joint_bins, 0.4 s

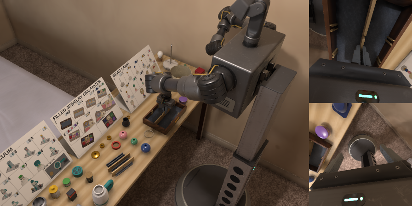R joints 75 39 -125 134 -63 -38 -144, 280 -268 181, 0 0 -100, -58 -81 0, 110. L joints 62 -3 -113 62 -58 -15 71, 458 21 53, 0 0 -100, 100 8 0, 5. Torso joints 933. Base. Camera -267 1065 1410, 43 -56 -71, -78 -62 1

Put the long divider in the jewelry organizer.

128 128 128 128 128 128 128 255 124 126 126 119 132 130 123 0 128 128 128 128
